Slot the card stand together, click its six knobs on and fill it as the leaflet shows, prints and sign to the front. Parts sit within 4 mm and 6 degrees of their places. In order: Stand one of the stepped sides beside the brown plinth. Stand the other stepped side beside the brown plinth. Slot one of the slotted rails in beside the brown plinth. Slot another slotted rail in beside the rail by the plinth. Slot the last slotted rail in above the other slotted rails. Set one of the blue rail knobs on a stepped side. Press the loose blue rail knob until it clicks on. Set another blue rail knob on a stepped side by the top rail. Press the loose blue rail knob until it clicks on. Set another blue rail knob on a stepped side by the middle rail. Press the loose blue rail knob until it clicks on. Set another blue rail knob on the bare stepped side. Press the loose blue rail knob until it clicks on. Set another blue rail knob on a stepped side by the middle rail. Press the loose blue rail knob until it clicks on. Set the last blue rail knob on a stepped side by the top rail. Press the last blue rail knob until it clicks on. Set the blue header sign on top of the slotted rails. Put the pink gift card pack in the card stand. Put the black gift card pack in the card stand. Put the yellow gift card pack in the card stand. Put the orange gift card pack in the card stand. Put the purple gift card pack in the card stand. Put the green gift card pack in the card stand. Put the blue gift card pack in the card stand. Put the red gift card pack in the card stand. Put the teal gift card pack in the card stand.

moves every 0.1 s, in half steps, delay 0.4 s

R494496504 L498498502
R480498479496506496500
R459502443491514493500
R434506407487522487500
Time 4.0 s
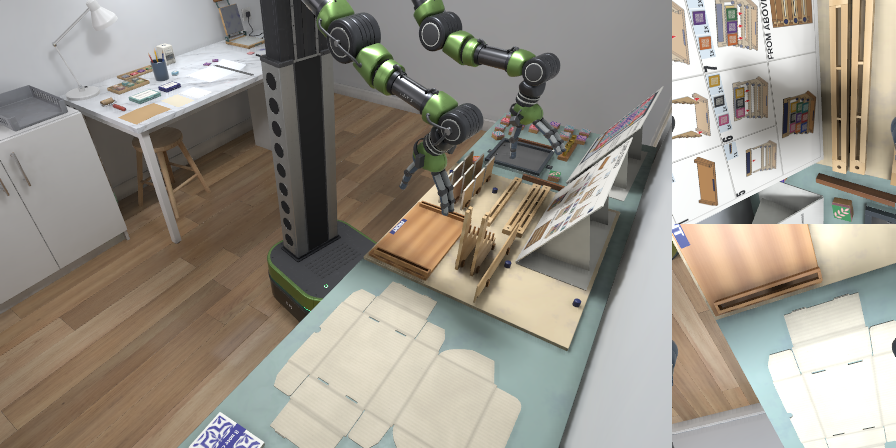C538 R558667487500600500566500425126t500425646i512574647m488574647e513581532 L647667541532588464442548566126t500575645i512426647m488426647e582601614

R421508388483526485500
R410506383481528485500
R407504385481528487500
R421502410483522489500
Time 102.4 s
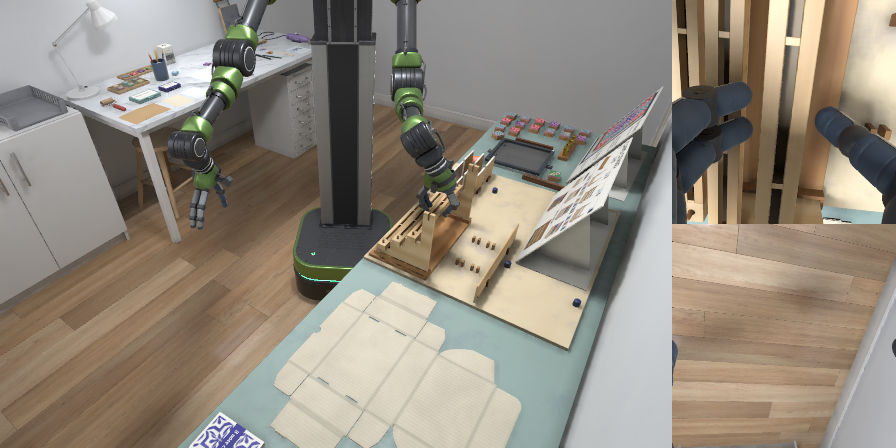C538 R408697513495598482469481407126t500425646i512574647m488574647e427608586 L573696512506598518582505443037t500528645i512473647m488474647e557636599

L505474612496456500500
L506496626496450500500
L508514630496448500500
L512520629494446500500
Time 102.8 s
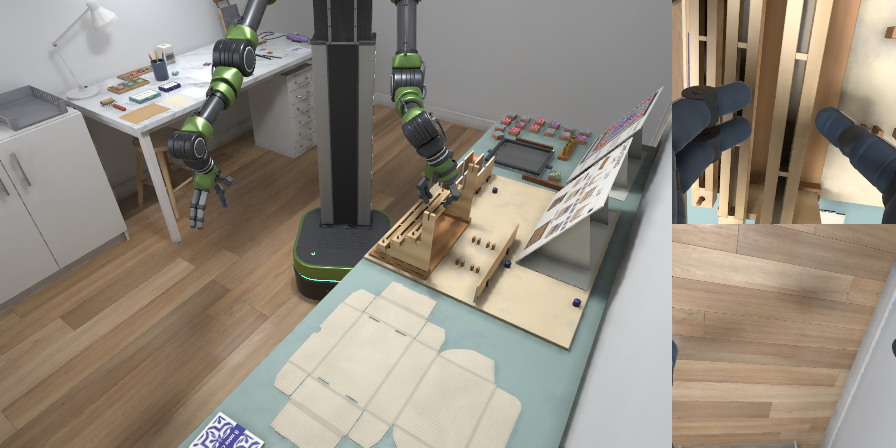C538 R408697513495598482469481407126t500425646i512574647m488574647e427608586 L573689516504598517585506447038t500528645i512473647m488473646e558638601

L516524629494446498500
L522524627496446498500
L526524626496446498500
L530524624496446498500
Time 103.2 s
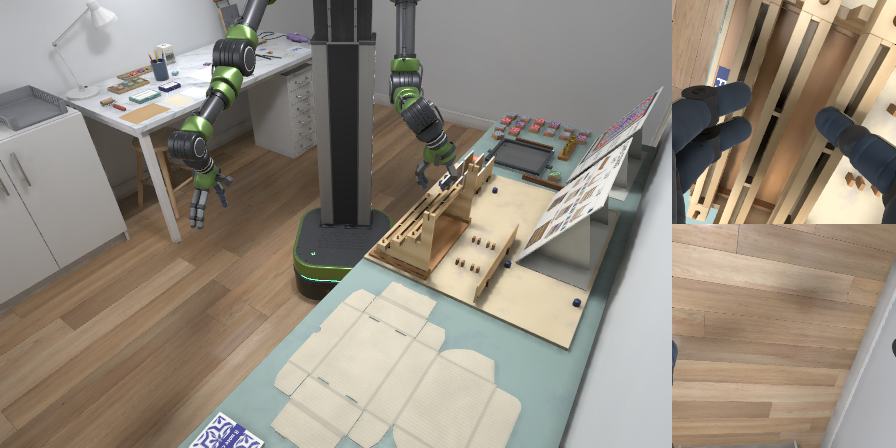C538 R408697513495598482469481407126t500425646i512574647m488574647e427608585 L574688534500599515595505471038t500528645i512473647m488473646e558645615

L534524622496446498500
L540524619496448496500
L544524621494448496500
L550526620492450495500
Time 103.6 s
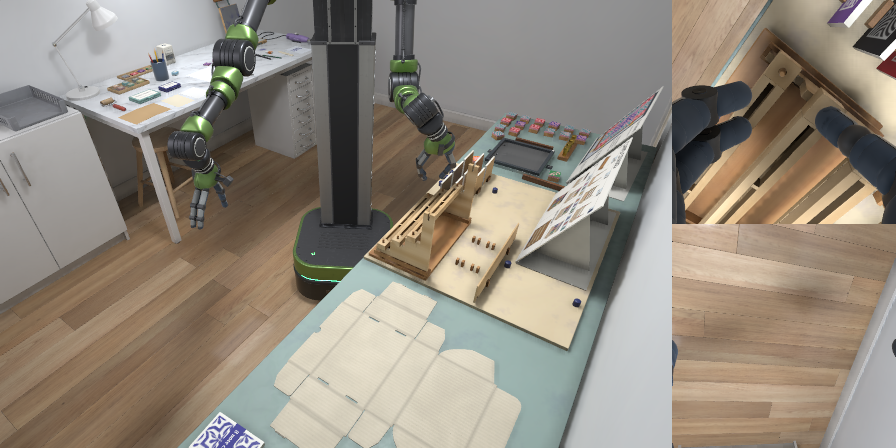C538 R408697513495598482469481407126t500425646i512574647m488574647e427608585 L577692554497599511600504499038t500528645i512473647m488473646e559651632

L554526620492450495500
L557524616494448494500
L559524608498448496500
L562524601502448496500
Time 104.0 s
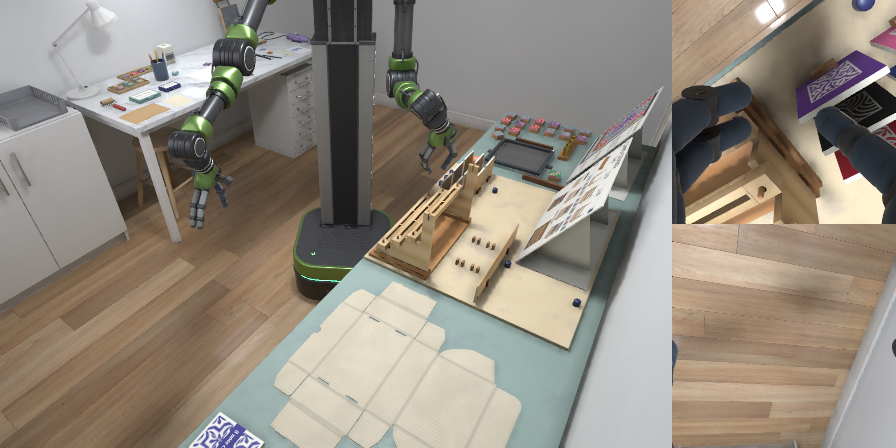C538 R408697513495598482469481407126t500425646i512574647m488574647e427607585 L583696572495600506596503528038t500528645i512473647m488473646e559653647

L566526601502448496500
L568530601500448496500
L566542595500452494500
L559556584500458494500
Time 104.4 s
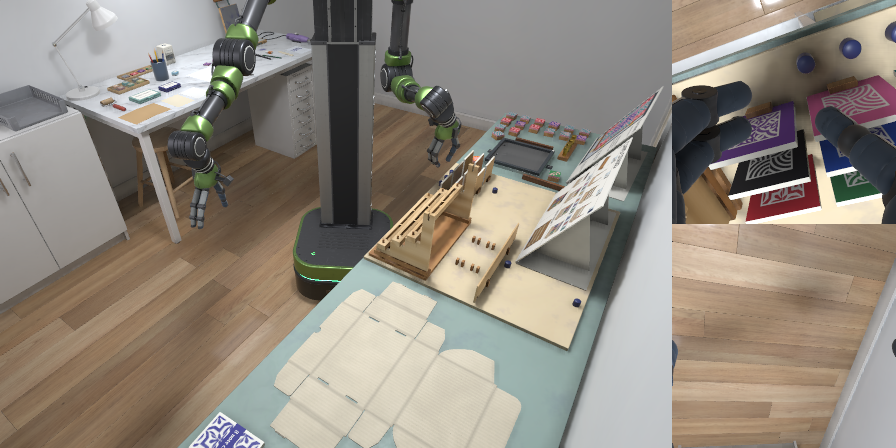C538 R408697514495598482469481407126t500425646i512574647m488574647e427607585 L592700590497600501585502553038t500528645i512473647m488473646e556653662

L545564563500470496500
L529564540500482496500
L516546521500490498500
hold
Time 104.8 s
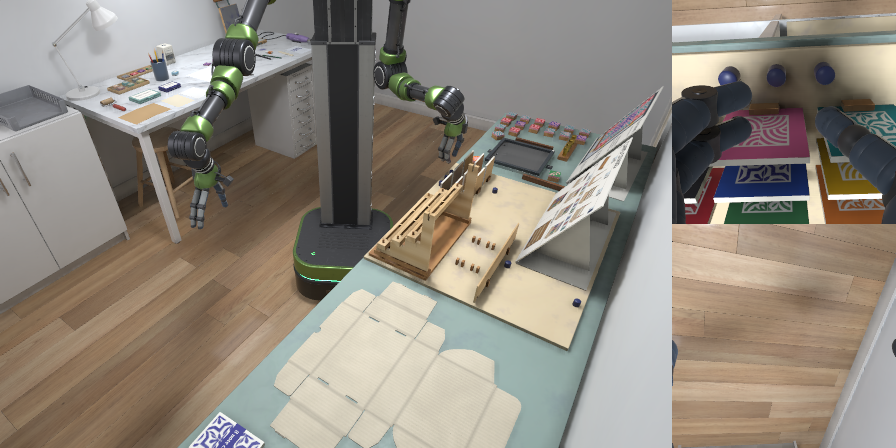C538 R408697513495598482469481407126t500425646i512574647m488574647e427607585 L603705605498600500567501574038t500528645i512473647m488473646e551652667

L502510504
L500502502
hold
hold
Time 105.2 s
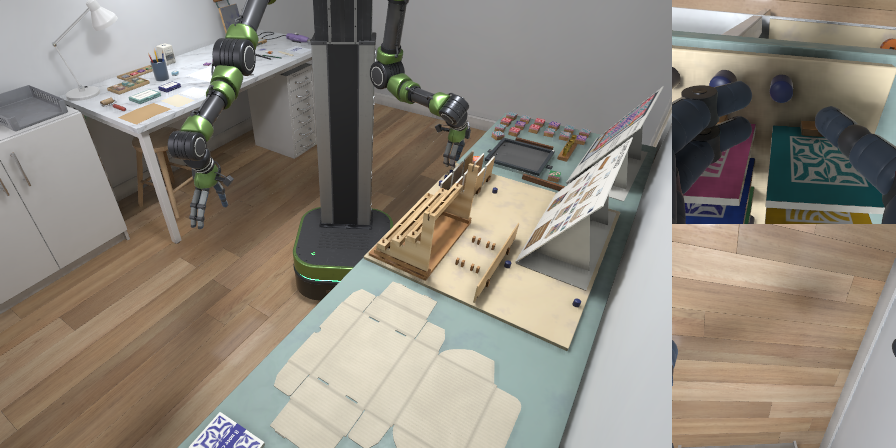C538 R408697514495598482469481407126t500425646i512574647m488574647e427607585 L608714611500600500559500581038t500528645i512473647m488473646e548651668

L502514504i500501500
L504530506t500493499i500506499m500505499
L504540506t500497500i500504500m500503500
L504540506t500494499i500505499m500505499
L502534504t500485495i500512497m500512497
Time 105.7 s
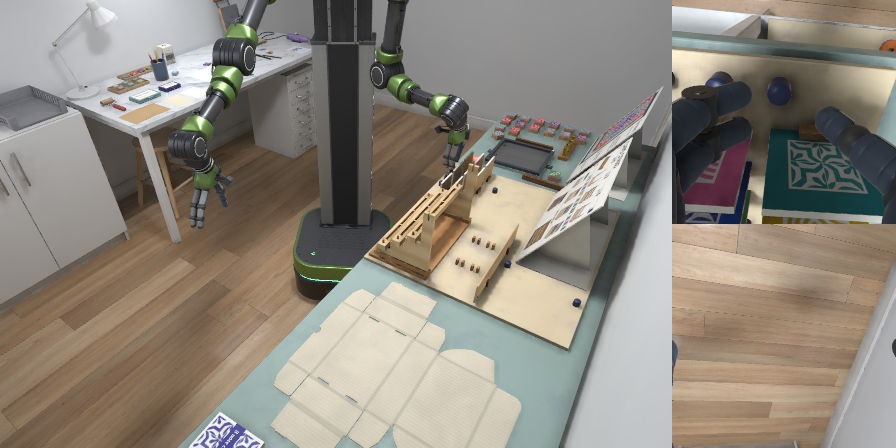C538 R408697514495598482469481407126t500425646i512574647m488574647e427607585 L608715611500600500558500581038t500528645i512473647m488473646e548651668

L500526502t500498500i500502500m500501500
L500518502500502498500t500504502i500498501m500498501
Lm500495502
hold
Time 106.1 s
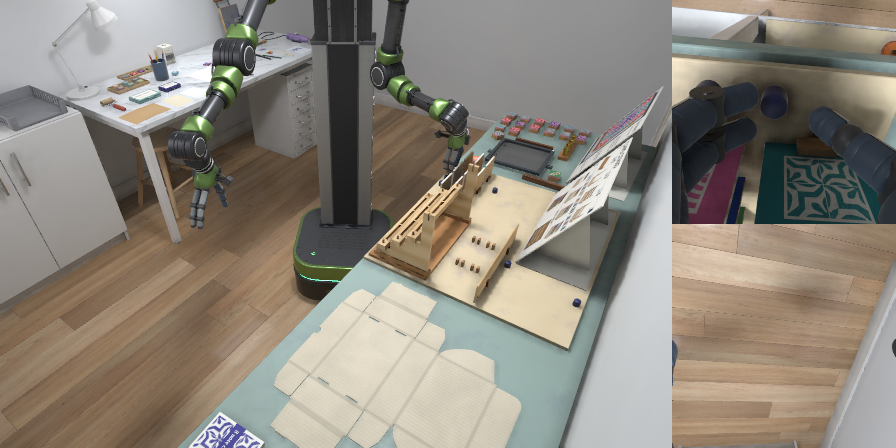C538 R408697514495598482469481407126t500425646i512574647m488574647e427607585 L608721612500600500558500581028t500522645i512478646m488477646e548651667

L500500502500500500500
hold
hold
Lt500495500i500504500m500504500
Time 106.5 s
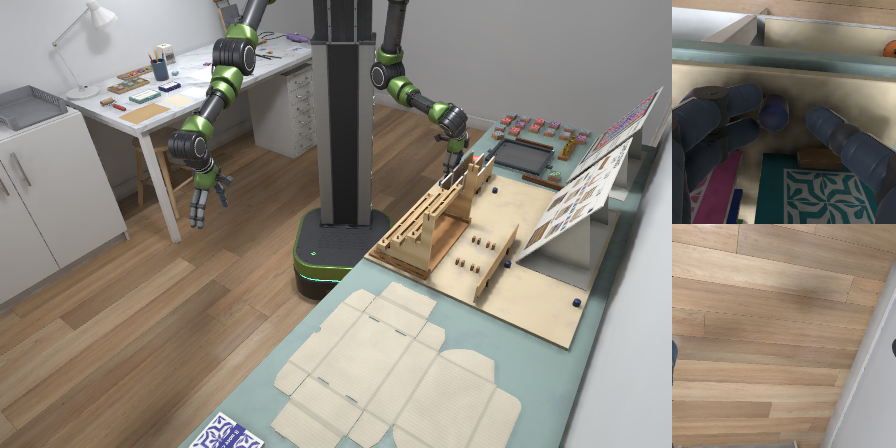C538 R408697514495598482469481407126t500425646i512574647m488574647e427607585 L608724612501600500559500581027t500523645i512479646m488478646e549651667

Lt500494500i500505500m500505500
Li500505500
Lt500494500i500505500m500505500
Lt500494500i500505500m500505500
Lt500494500i500505500m500505500
Lt500494500i500505500m500505500
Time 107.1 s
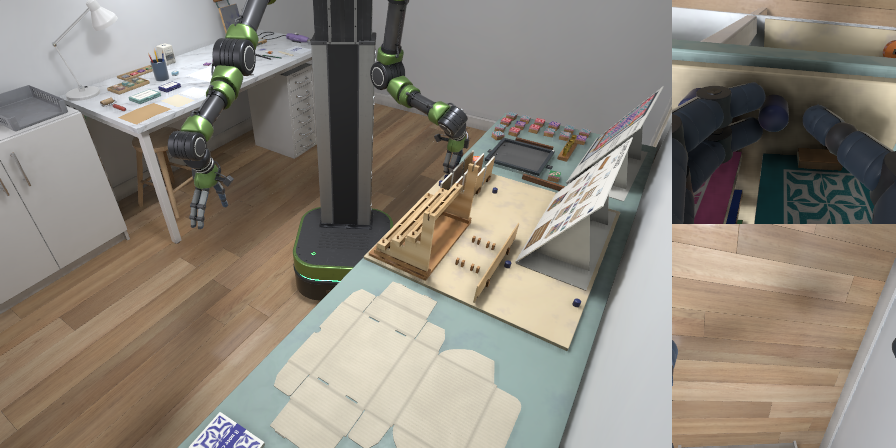C538 R408697514495598482469481407126t500425646i512574647m488574647e427607585 L608724612500600500559500581021t500519646i512481647m488481647e549651667

Lt500499500i500505500m500502500
Lt500496498i500502499m500502499
Lt500492496i500505497m500505497
L500496502t500489495i500507497m500507497
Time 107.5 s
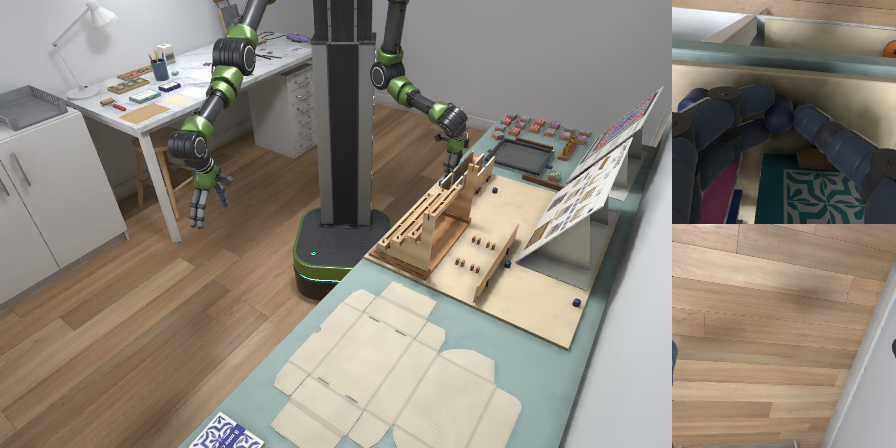C538 R408697514495598482469481407126t500425646i512574647m488574647e427607585 L608724612500600500559500581010t500513646i512486647m488486647e549651667

L500474502i500507497
L498444500
L495412492500504500500i500508497m500507498
L488394479498508500500
L474400454498518502500
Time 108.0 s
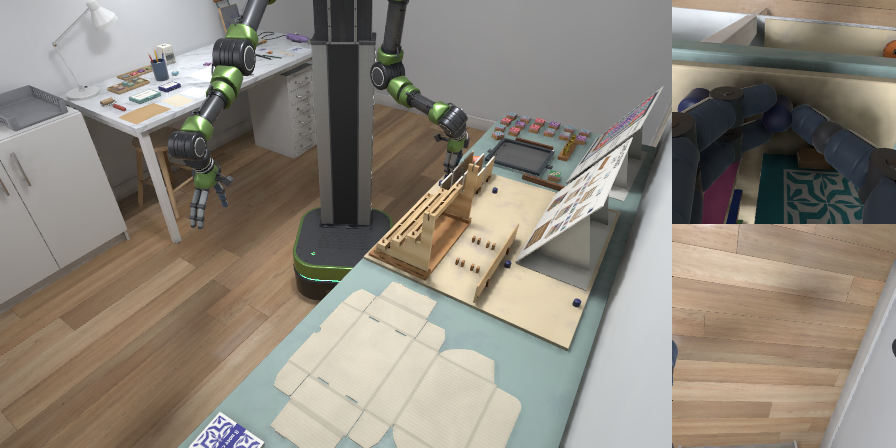C538 R408697514495598482469481407126t500425646i512574647m488574647e427607585 L608724612500600500559500581008t500512645i512487646m488487646e549651667

L460420427498528502500
L446448404498538502500
L439470390498544504500
L435484385498546504500
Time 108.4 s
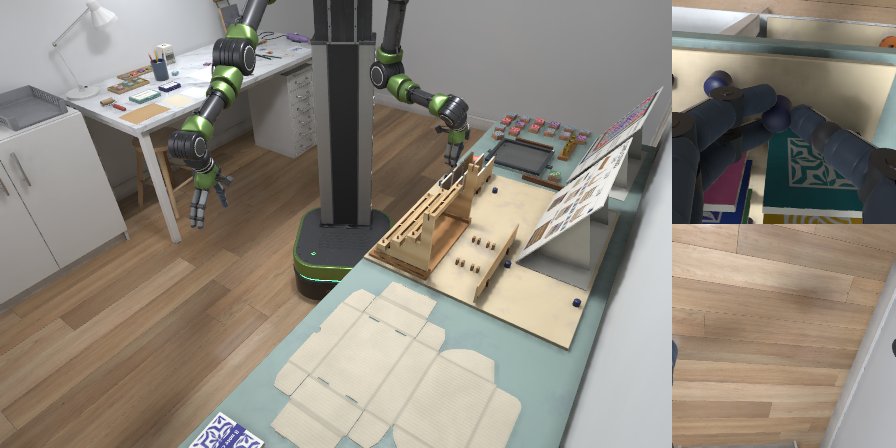C538 R408697514495598482469481407126t500425646i512574647m488574647e427607585 L608713611501600500560500580007t500511645i512487646m488487646e548651668

L432490381496548504500
L432490379496548504500
L432492379496548504500
L432492379496548506500
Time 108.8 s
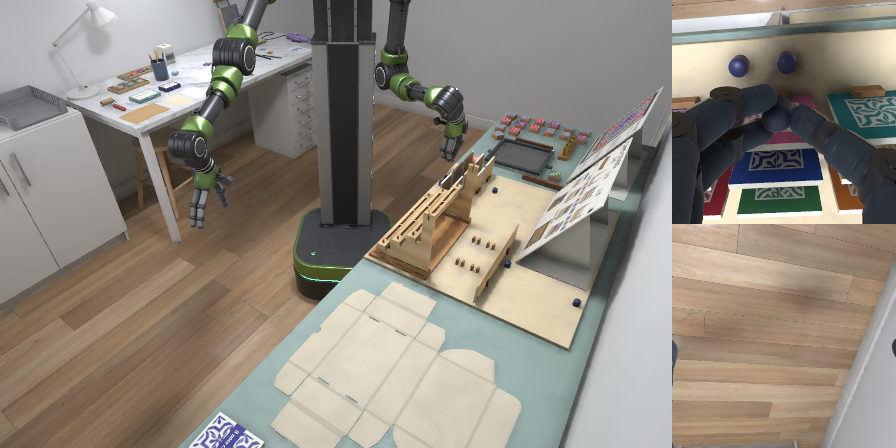C538 R408697514495598482469481407126t500425646i512574647m488574647e427607585 L600702598500600499573501568007t500511645i512487646m488487647e553652665

L432492381496548506500
L437496391498544506500
L446502402498538504500
L460516427498528502500
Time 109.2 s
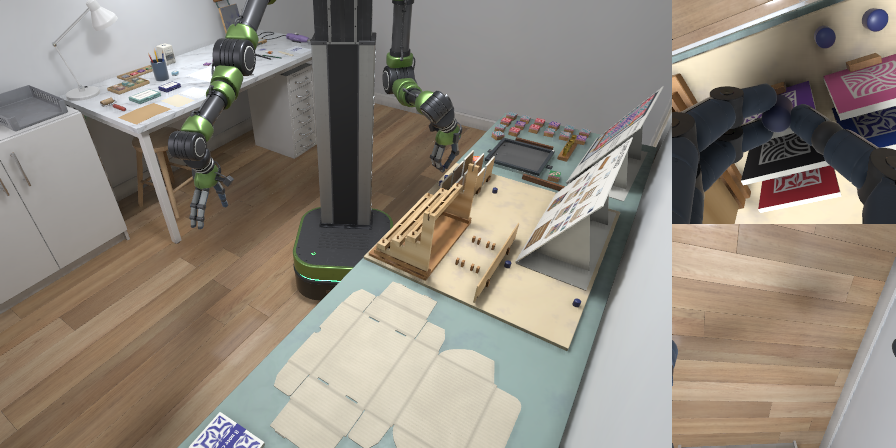C538 R408697513495598482469481407126t500425646i512574647m488574647e427607585 L590701579498600499588502548007t500511645i512487646m488487647e558653655

L472526452498520502500
L486524477
L493516491
hold
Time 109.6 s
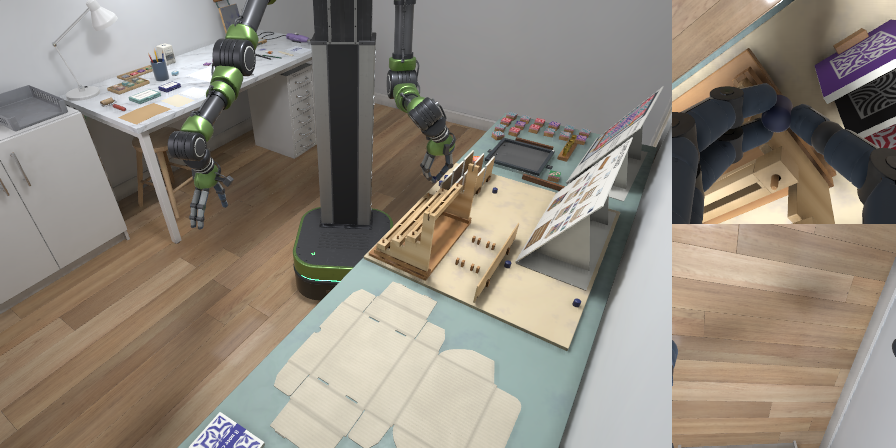C538 R408697513495598482469481407126t500425646i512574647m488574647e427607585 L580701561495600499597505525007t500511645i512487646m488487647e559653643

Lt500492497m500508497
hold
hold
L502502502
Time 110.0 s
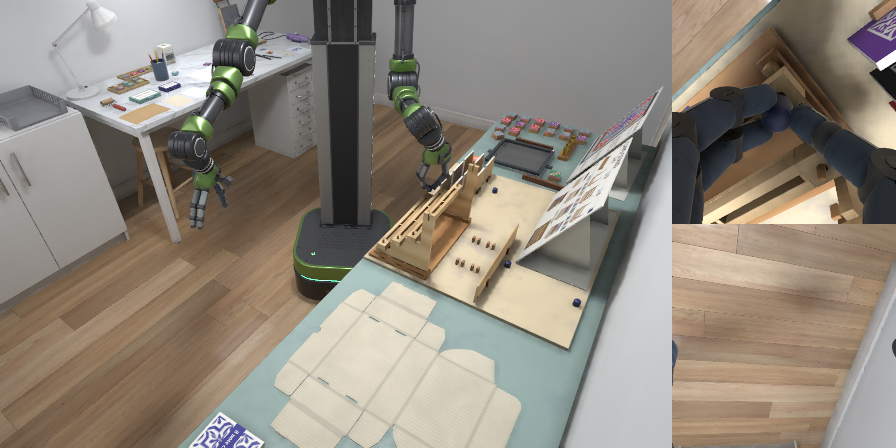C538 R408697513495598482469481407126t500425646i512574647m488574647e427608585 L576704554494600499598506516007t500511645i512487646m488487647e559652639

L504506504
L504510504
L502510504
hold
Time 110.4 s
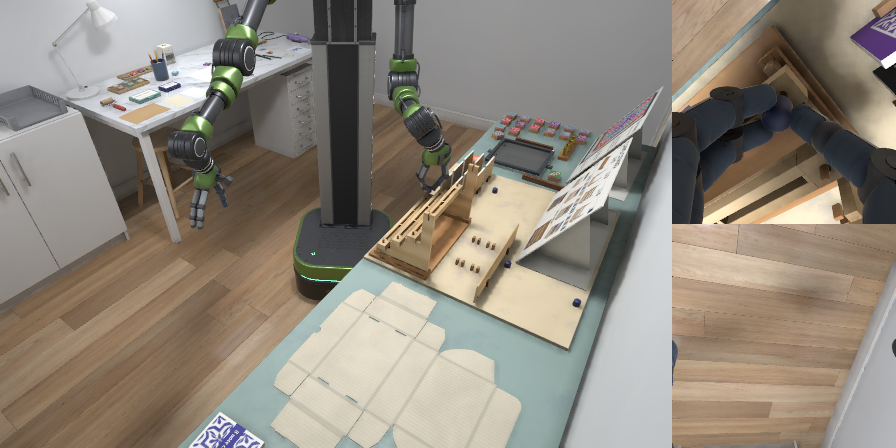C538 R408697513495598482469481407126t500425646i512574647m488574647e427607585 L576704554494600499598506516007t500511645i512487646m488487646e559652638

L500504502
L502504500
hold
L500502502
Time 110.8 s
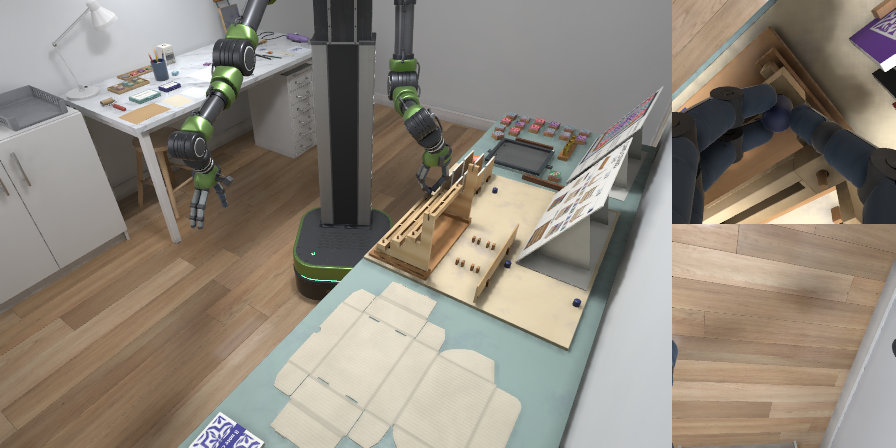C538 R408697513495598482469481407126t500425646i512574647m488574647e427607585 L577706554494600499598506516007t500511645i512487646m488487646e559652639

L496502504
L498504504
L500506502
L502506500
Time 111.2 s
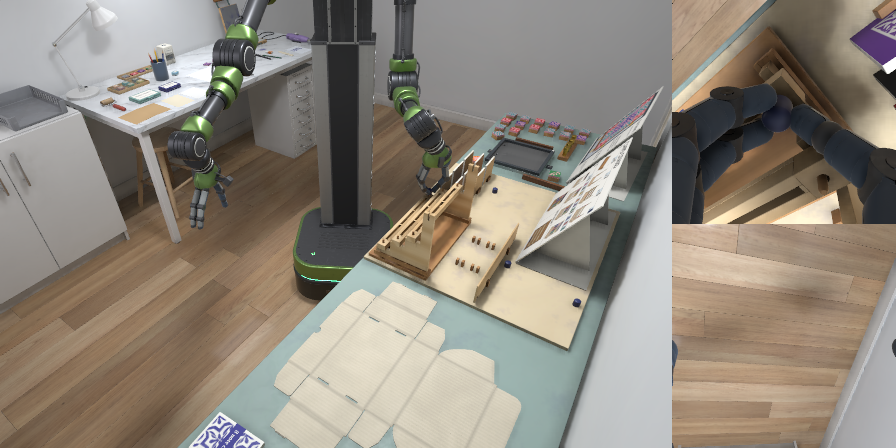C538 R408697513495598482469481407126t500425646i512574647m488574647e427607585 L577707554494600499598506516007t500511645i512487646m488487646e559652639

hold
hold
hold
hold
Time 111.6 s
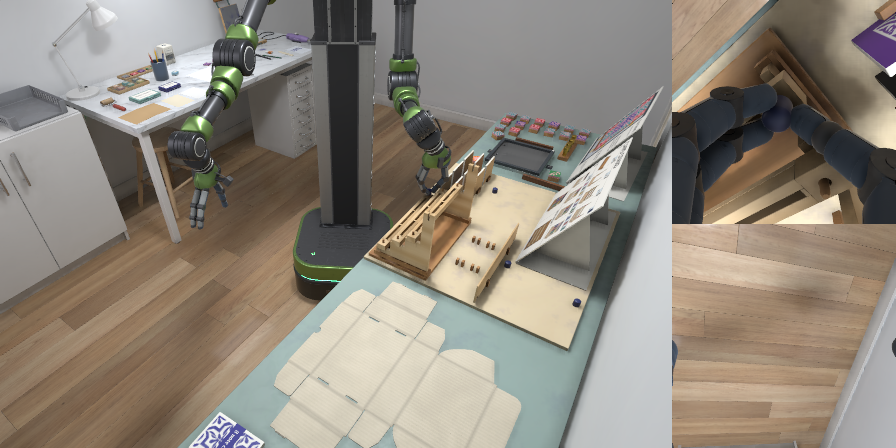C538 R408697513495598482469481407126t500425646i512574647m488574647e427607585 L576707554494600499598506516007t500511645i512487646m488487646e559652639

Lt500496499i500504499m500504499
Lt500499500i500501500m500501500
Lt500501500i500498500m500498500
Lt500503500i500497500m500497500
Lt500504500i500496500m500496500
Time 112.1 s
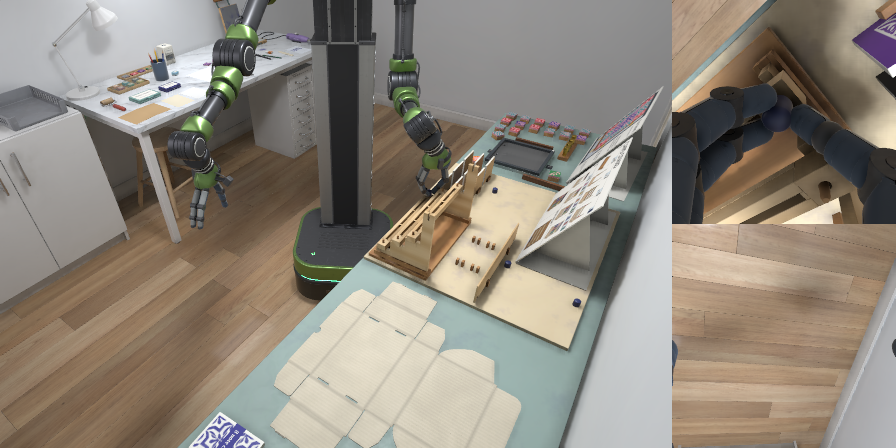C538 R408697513495598482469481407126t500425646i512574647m488574647e427607585 L577708554494600499598506516007t500511645i512487646m488487646e559652639

Lt500509500i500493500m500493500
Lm500495500
Li500497500
hold
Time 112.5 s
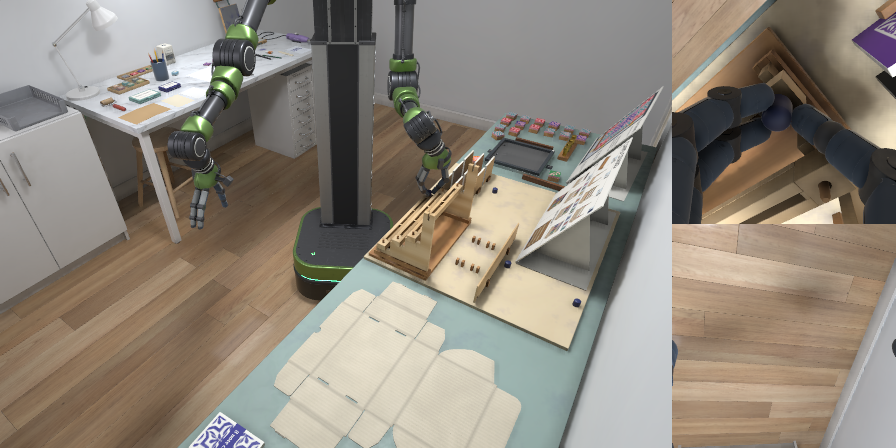C538 R408697513495598482469481407126t500425646i512574647m488574647e427607585 L577708554494600499598506516011t500513645i512485647m488485647e559652639

hold
L500492502
L500482504
L492474501
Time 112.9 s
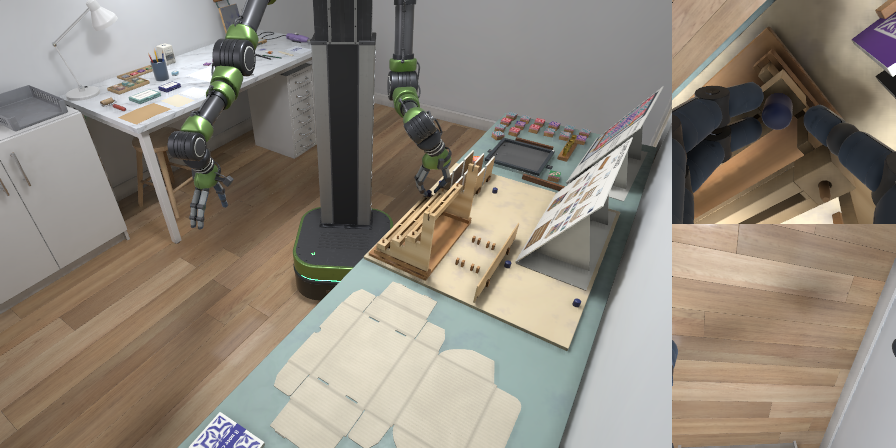C538 R408697513495598482469481407126t500425646i512574647m488574647e427607585 L577708554494600499598506516026t500522646i512479647m488479647e559652639

L476472498
L465478495
L462488497
L472500498
L484510499
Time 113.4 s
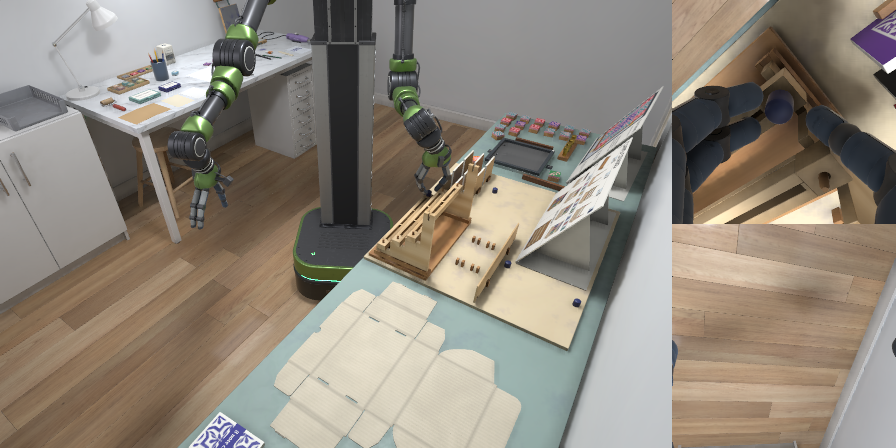C538 R408697513495598482469481407126t500425646i512574647m488574647e427607585 L576705554494600499598506516026t500522646i512479647m488479647e559652639

L494518500
L500524502
L502528504
hold
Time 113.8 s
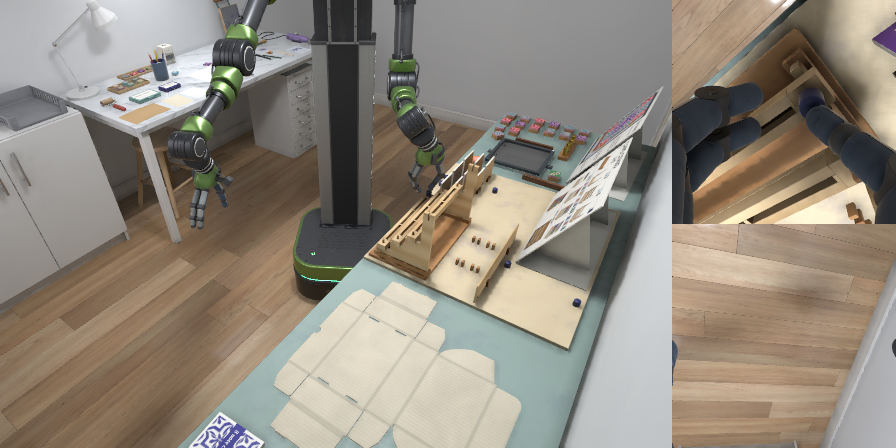C538 R408697513495598482469481407126t500425646i512574647m488574647e427607585 L571704553494600499598506516026t500522646i512479647m488479647e558652638

hold
Lt500504503
hold
Lt500505504
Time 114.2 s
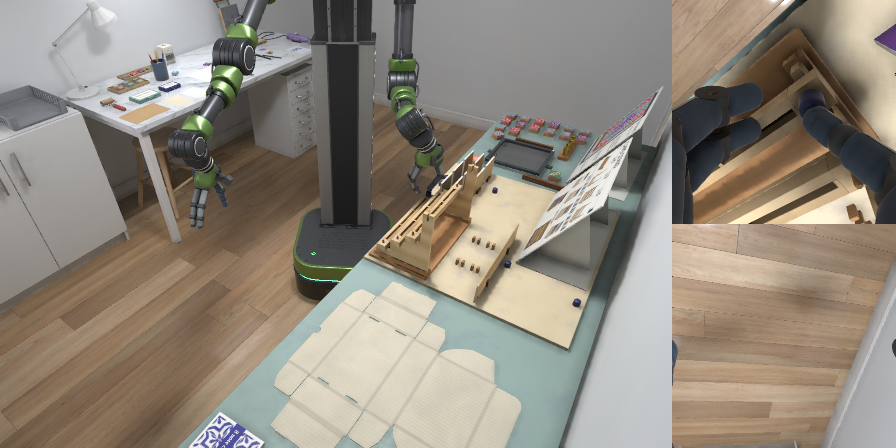C538 R408697514495598481469481407126t500425646i512574647m488574647e427607585 L571705553495600499599505517024t500520644i512479647m488479647e558652637

Lt500506504
L498524504t500507504
hold
L500508504t500508504
L504480506
L525454512500498504500t500508503
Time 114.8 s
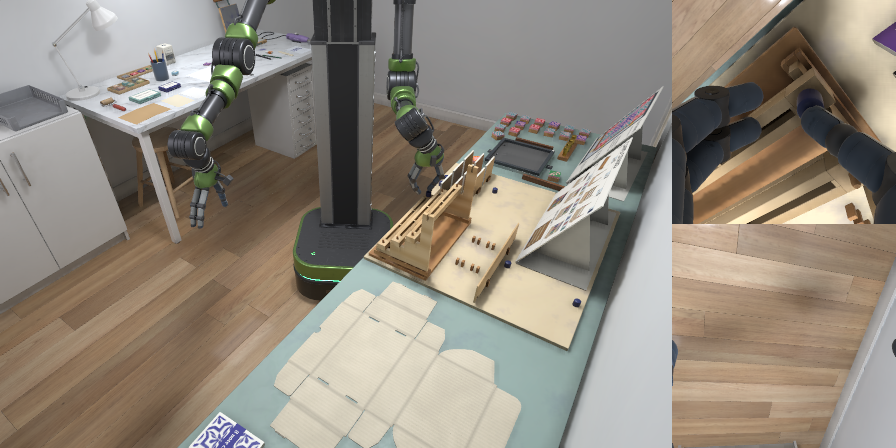C538 R408697514495598481469481407126t500425646i512574647m488574647e427607585 L571705553496600499599504517023t500519644i512479647m488479647e558652637

L558434523498494502500
L593434539498490500500t500498499
L618452551500488498500t500496498
L633476556502486498500t500495498
L639492555502484496500
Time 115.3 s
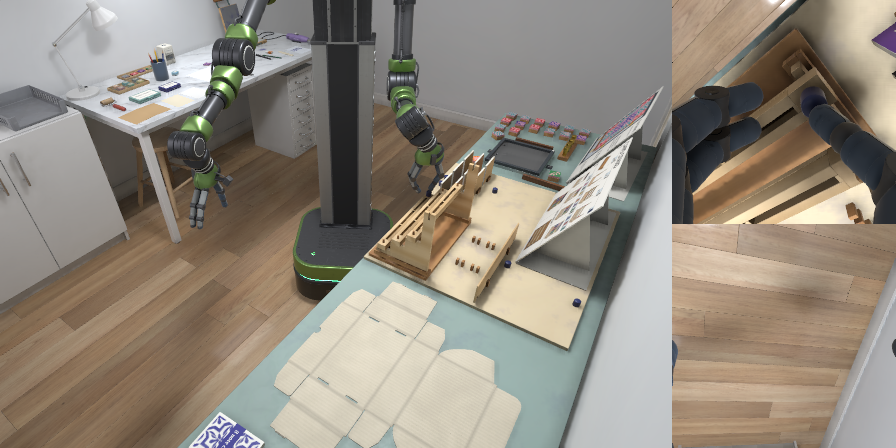C538 R408697513495598482469481407126t500425646i512574647m488574647e427607585 L571703554495600499598505517029t500526648i512479647m488479647e558652638

L643502555502484496500
L643504555502484494500
L643508557502484494500
L643510557502484494500
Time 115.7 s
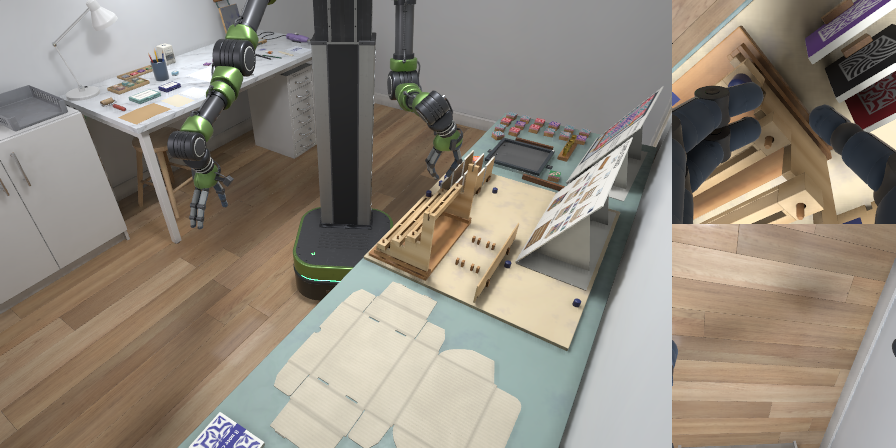C538 R408697514495598482469481407126t500425646i512574647m488574647e427608585 L588694560495600498597505522027t500523646i512479647m488479647e560652641

L641520557502484494500
L637536553502486496500
L618560547502488496500
L593582537502490496500
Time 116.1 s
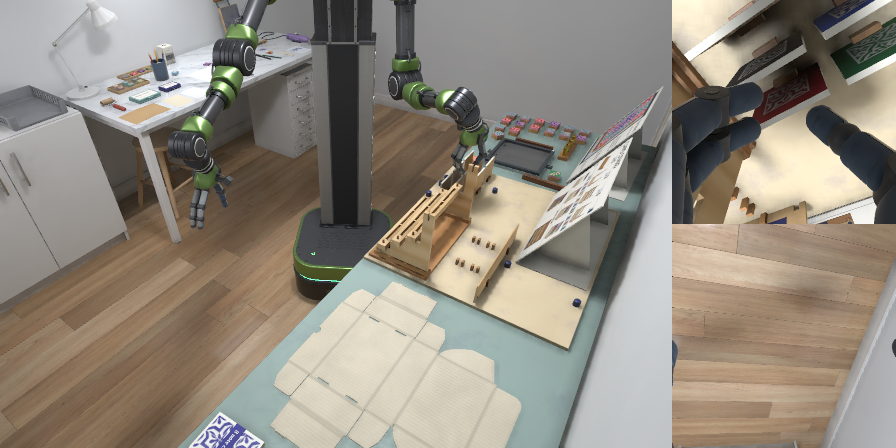C538 R408697513495598482469481407126t500425646i512574647m488574647e427607585 L610695568497600499595503531026t500522646i512479647m488479647e563652643

L564588525
L537584517
L519564511500498498500
L506538506
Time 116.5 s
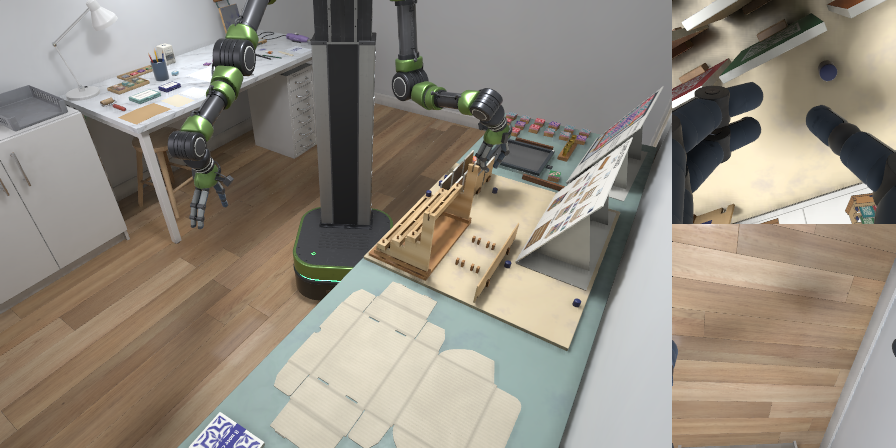C538 R408697513495598482469481407126t500425646i512574647m488574647e427607585 L631700576498600500592502538026t500522646i512479647m488479647e567652641

hold
hold
hold
hold
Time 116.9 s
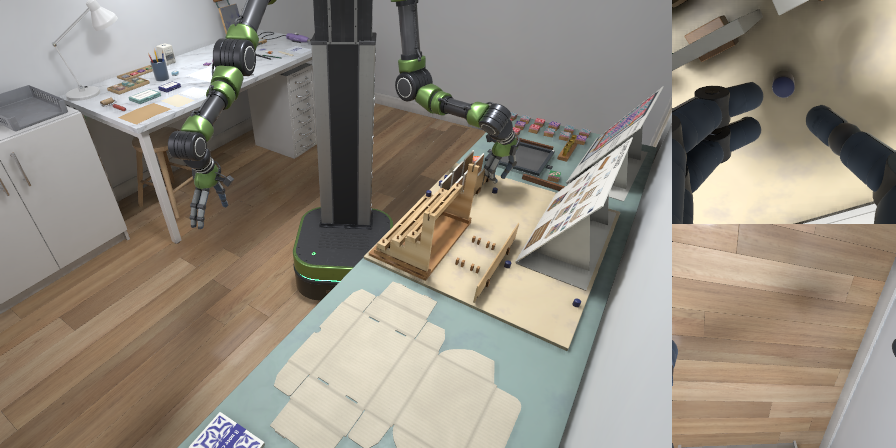C538 R408697513495598482469481407126t500425646i512574647m488574647e427607585 L639713579499600500591501541026t500522646i512479647m488479647e569652639

L504516502t500502500i500498500m500499500
L506532504500500498500
L506540504t500501500
L504540504m500499500
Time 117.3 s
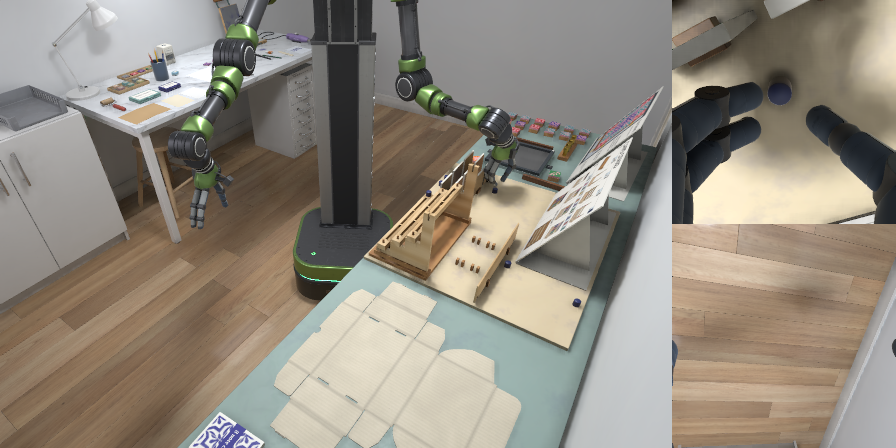C538 R408697513495598482469481407126t500425646i512574647m488574647e427607585 L640715580500600500591500541026t500522646i512479647m488479647e570651639

L502534504
L500528504
hold
L498508502
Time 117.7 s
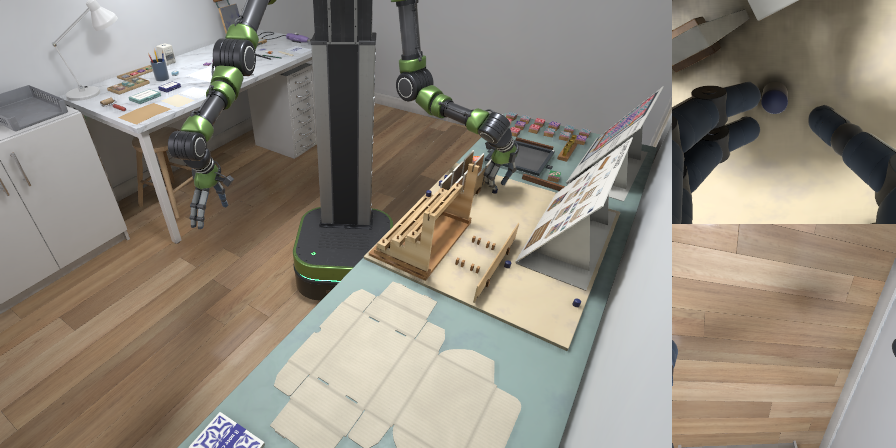C538 R408697513495598482469481407126t500425646i512574647m488574647e427607585 L641719580500600500591500541029t500524646i512478647m488478647e570651639

hold
hold
hold
hold
